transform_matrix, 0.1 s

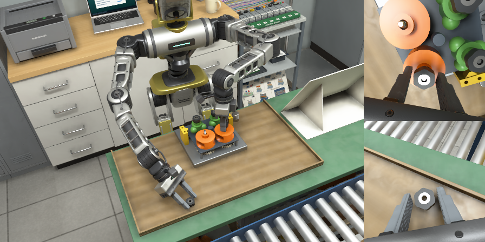R 712 -160 29, 50 49 -72, 70 -71 0, 41. L 494 49 133, 0 0 -100, -89 46 0, 40. Base. Camera 1457 -288 1065, -74 14 -66, 26 96 -9
right matrix: 0.512 0.700 0.498 0.712 0.501 -0.714 0.488 -0.160 0.698 0.000 -0.716 0.029; gripper: 0.041
left matrix: -0.457 -0.890 0.005 0.494 -0.890 0.457 0.000 0.049 -0.002 -0.004 -1.000 0.133; gripper: 0.040
base: 0.000 0.000 0.000

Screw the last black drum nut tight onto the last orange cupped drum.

right matrix: 0.512 0.699 0.499 0.712 0.501 -0.715 0.488 -0.160 0.698 0.000 -0.716 0.028
left matrix: 0.016 -1.000 0.002 0.494 -1.000 -0.016 -0.003 0.050 0.003 -0.002 -1.000 0.133
